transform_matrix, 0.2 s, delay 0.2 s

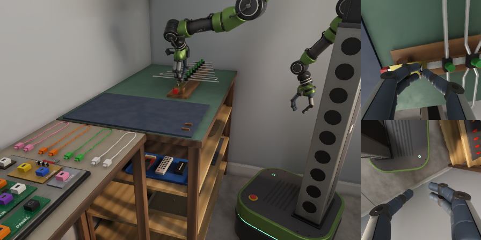R 103 -221 673, 12 0 -99, 99 0 12, 30, tips 0 -24 146, 12 23 147, -12 23 147. L 541 276 882, 1 0 -100, 14 -99 0, 5, tips 0 12 145, 12 -10 147, -12 -10 147. Base. Camera -303 1271 1260, 59 -69 -42, -76 -65 0
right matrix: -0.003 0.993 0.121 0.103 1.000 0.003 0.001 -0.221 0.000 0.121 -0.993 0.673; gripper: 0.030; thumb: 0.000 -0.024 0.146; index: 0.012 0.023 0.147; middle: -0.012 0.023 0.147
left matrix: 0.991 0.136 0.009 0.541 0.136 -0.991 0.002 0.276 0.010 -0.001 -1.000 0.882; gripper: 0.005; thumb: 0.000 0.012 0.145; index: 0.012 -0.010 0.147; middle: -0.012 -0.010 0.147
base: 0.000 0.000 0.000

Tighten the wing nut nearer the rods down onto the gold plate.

left matrix: 0.995 0.099 0.006 0.540 0.099 -0.995 0.001 0.276 0.006 0.000 -1.000 0.880; gripper: 0.000; thumb: 0.000 0.007 0.144; index: 0.012 -0.005 0.146; middle: -0.012 -0.006 0.145
